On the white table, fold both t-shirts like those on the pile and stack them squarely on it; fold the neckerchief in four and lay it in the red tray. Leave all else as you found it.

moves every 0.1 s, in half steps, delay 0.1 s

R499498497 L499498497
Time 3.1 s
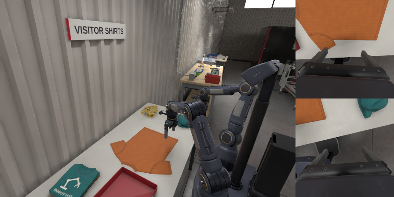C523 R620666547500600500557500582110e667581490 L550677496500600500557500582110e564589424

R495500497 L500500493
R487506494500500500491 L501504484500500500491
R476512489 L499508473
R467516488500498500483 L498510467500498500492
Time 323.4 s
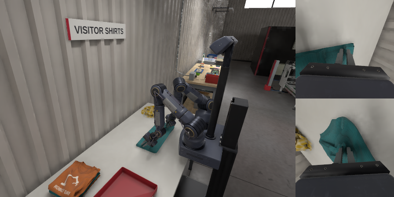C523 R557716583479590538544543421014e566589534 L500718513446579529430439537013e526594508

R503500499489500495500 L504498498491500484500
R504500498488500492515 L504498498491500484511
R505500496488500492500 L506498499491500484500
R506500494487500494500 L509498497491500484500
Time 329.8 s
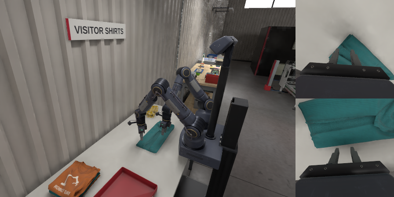C523 R543700528494600501546501589036e576575558 L498701513506600500489500599036e525579478

R487500462501468503500 L506500506500514500500
R488500461501466503500 L506500506501514498500
R487500462502468504500 L506498506499512497500
R487502462502472501500 L506498506499510497500
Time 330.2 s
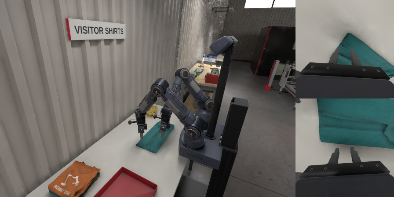C523 R540700520492600501523501597036e573578554 L498701514507600500499500600036e525580478

R488502471502476501500 L506498506501510498500
R492500476501480503500 L506498506501508498500
R494500479501484503500 L505498503500506500500
R497500486500490500500 L505498503500504500500
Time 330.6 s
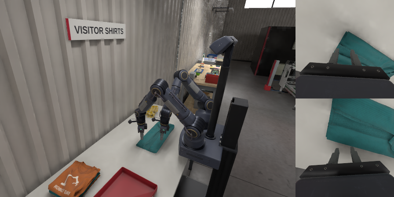C523 R537700514491600501508500600036e571580552 L499701515508600499505500600036e524580478

R499500494500494500500
hold
hold
hold
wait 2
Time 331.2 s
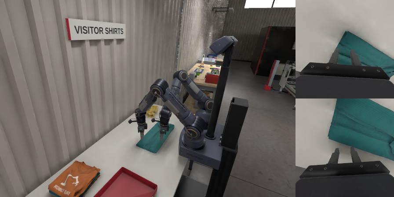C523 R537701513491600500505500600036e570580552 L499701515509600500505500600036e524580478

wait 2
B499503496
B498512486
B495526471
L501500496 B493539457
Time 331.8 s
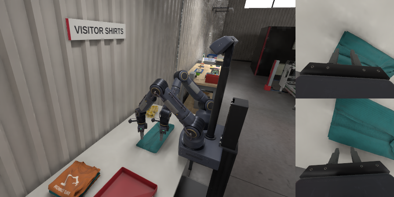C523 R536701513491600500510500600036e571580549 L499701516508600499510500600036e522580477

B492549445
B491556437
B490561431
B490562430
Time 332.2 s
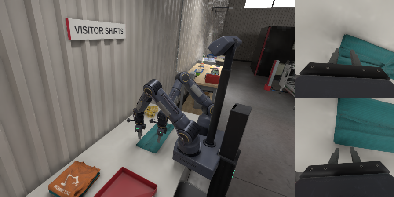C523 R531701505491600502527500596036e572580535 L494701515508600498527500596036e510580473

B491559432
B492553439
B493544450
R505498503 B494533462
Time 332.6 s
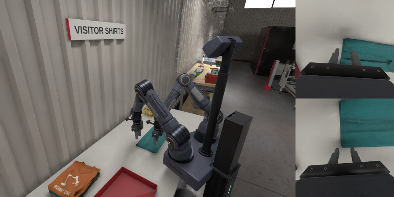C523 R524701500492600504544500590036e570580523 L490701516508600496544500590036e499580473

B496520477
hold
hold
hold
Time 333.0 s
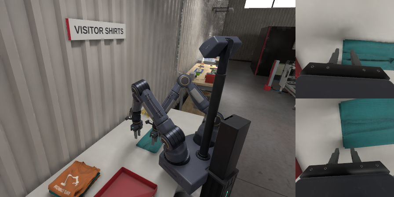C523 R523701499492600504548500588036e570580520 L490701517508600496548500588036e496580473

hold
hold
hold
hold
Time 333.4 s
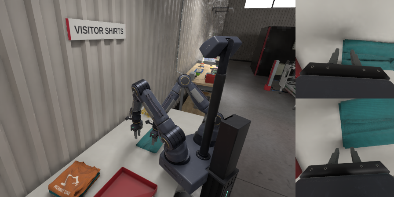C523 R523701499492600504548500588036e569580520 L490701517508600496548500588036e496580472

R504504501 L504502501
R504508501501500498500 L504508501
R506514502 L506514502503500499500
R505518503503500499500 L507518504506498499500
R507522504504498498500 L507520504
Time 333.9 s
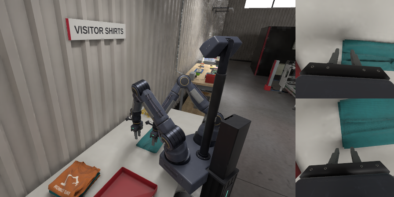C523 R523703499493600505548499588036e568582519 L490703517508600497547499588036e495582474

R507526504505498496500 L507524504506500499500
R507526504 L507526504506500499500
R508526503504500498500 L508526503506498499500
R508526503505500496500 L508524503506498499500
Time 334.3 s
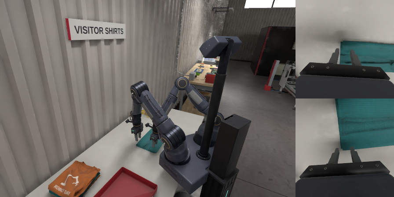C523 R524709500495600508547496588036e564585516 L491709518509600501547495588036e493585476

R504526501505498496504 L506526502506500499504
R503526502 L504524501
R503524502503500499500 L503524499503500499500
R503524499 L502524501
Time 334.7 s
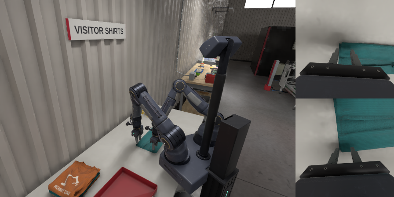C523 R525715501497599510546492588040e560589514 L492714519510599504546492588038e491589478

R501522498 L503522499
R503520499 L503518499
R504516501 L502516501
R503512499 L503512499
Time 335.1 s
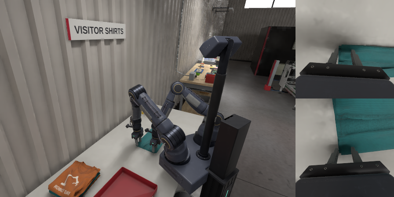C523 R525719501498599511546491588040e557592512 L492719519510599504546491588040e490592480

R500508500 L503508499
hold
R503500499
hold
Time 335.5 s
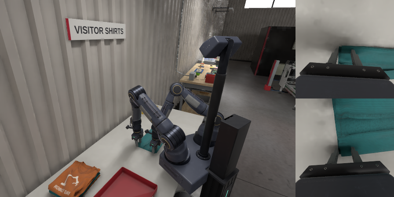C523 R525721501498599511546491588040e557593511 L492721519510599505546491588040e490593481

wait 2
R503500499 L502500501
R503502499 L502502501
R502504501 L503504499
R502504501
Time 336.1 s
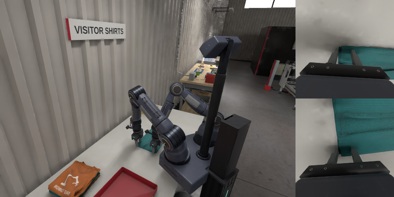C523 R525722501498599511546491588040e556593511 L492722519510599505546491588040e490593481

L503502499
R503502499500500500495 L503504499500500500495
R503504502 L503504502
R504504505500500500490 L505504503500500500490
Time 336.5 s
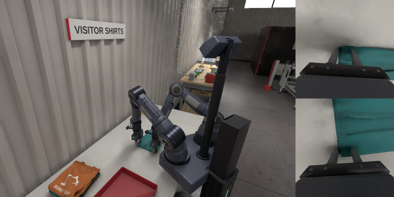C523 R525722501498599511546491588040e556594511 L492722519510599505546491588040e490594481

R506504506 L507502504
R506504506500500500494 L505502503500500500495
R506502506 L505502503
R506502506500500500495 L505502503500500500494
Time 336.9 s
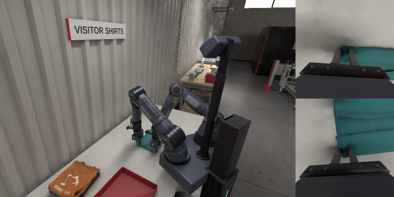C523 R525723502498599511546492588025e556594512 L492722520510599504546491588025e490594482

L506502506
R505502503500500500495 L505502503500500500495
R506502506 L505502503
R506502506500500500494 L505502503500500500495
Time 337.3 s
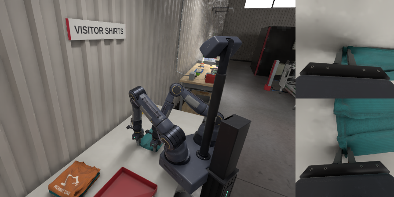C523 R526723503498599510546492588016e556593513 L493723521510599504546491588015e491594483

R507502504 L507502504
R507502504500498500495 L507502504500498500495
R507502507502498501495 L506502506500498500495
R507504507 L504502508
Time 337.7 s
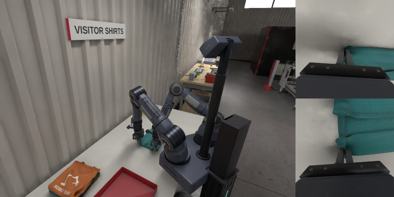C523 R526723504497599511546492589006e557593513 L494723522510599505546491589005e491594484

R507502504 L506502506
hold
L504502501500500500490
R504504501
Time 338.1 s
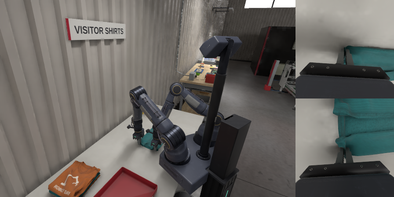C523 R527723505497599511546491589006e557593513 L494723523510599505546491589004e491595484

L503502499
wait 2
R504498501501500498500 L504496501
R506492502 L503490502503502499500
R507482504502502497500 L504480505
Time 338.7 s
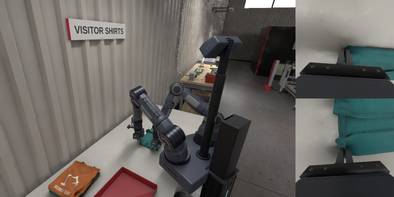C523 R527722505498599512546491588006e557592513 L494722523511599505546491588004e491594483

R507472504505502496500 L506472506504500498500
R507464507505500496500 L506464509507500497500
R510462507504500498500 L508462510
R511458512501500498500 L508458513
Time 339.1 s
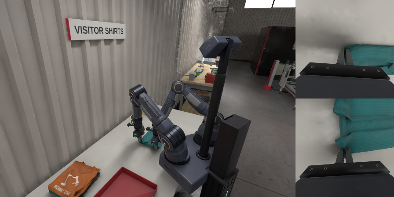C523 R528715507500599515546487588006e561588514 L495715524512599509546487588004e491590479

R512458515 L512458515
R512458518 L511456517
R513458516497500501500 L512456518499500502500
R512458518 L512458518497500501500
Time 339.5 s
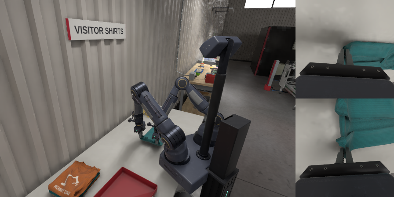C523 R530707510500599514546487588006e568582518 L497706528512599508546487588004e495585477

R513460521 L513460521497500501500
R513460521499500502500 L512460522497500501500
R514462522496500502500 L514462522
R516464523496500502500 L516464523495500504500
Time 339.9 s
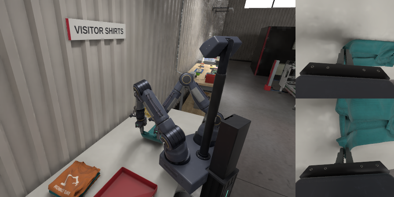C523 R532698515499599512546489588006e576576523 L499698532512599506546489588004e499581477

R515466524493500503500 L515464524494500506500
R515466524492500504500 L517466525492500504500
R517468525492500504500 L515468524492500504500
R517468528492500504500 L517468528492500504500
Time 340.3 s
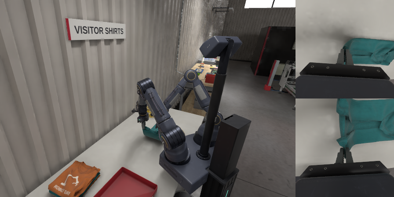C523 R535691520497600507546495589006e586572530 L502691538508600501546495589004e504579480

R517468528493500503500 L517468528492500504500
R517470528493500503500 L517470528492500504500
R516472527492500504500 L517472528493500503500
R517478525493500503500 L516478527493500503500
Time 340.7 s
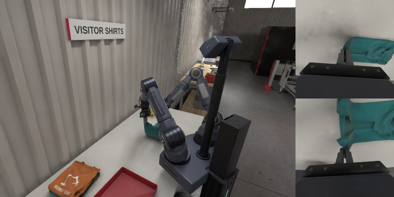C523 R539685527494600502546501589006e596570535 L506685544505600495546502589004e509579484

R514482522494500501500 L513482523495500504500
R511486517496502502500 L511486517
R507488512 L508488510499500502500
R503494502499500502500
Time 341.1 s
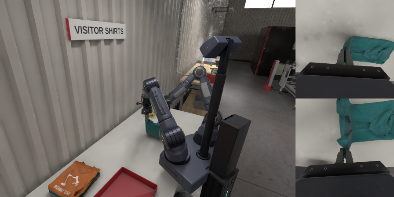C523 R541682531492600499547504588006e602569538 L508682548504600493546505589004e512580487

hold
R501500498
hold
hold
hold
hold
R499498497
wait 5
B502497500
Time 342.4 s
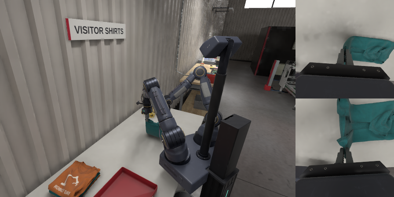C523 R541682531492600499547505588006e602569538 L508682549504600493546505589004e512580487

B506487500
R503500499 B513474500
B519462500
B523452501
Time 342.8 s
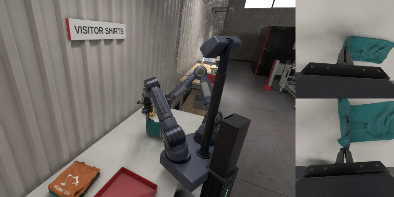C523 R544682537492600499547504588006e607569547 L511682555504600493546504589004e517581497

B525447501
B525448500
B523453500
L497496493500500500500 B520459501
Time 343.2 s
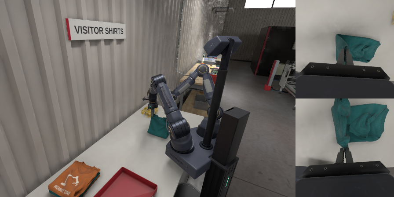C523 R556682559492600499547505588006e618569569 L523682577504600493546505589004e528580518

L499498497 B514471500
B508485500
L497498493
hold
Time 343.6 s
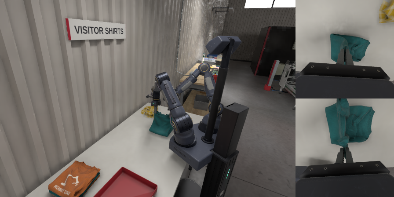C523 R561682570492600498546505588006e622569577 L528682588503600492546505589004e532580526

hold
hold
hold
hold
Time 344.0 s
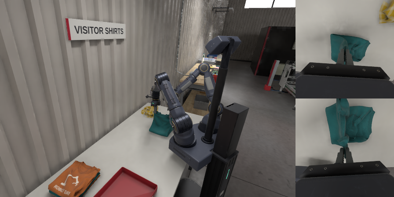C523 R561682569492600499546505588006e622569577 L528682587504600492546505589004e532580526

hold
hold
R503502502499500502500 L503502502499500502500
R507506507496500502500 L507506507496500502500
R511510512493500503500 L511510512493500503500
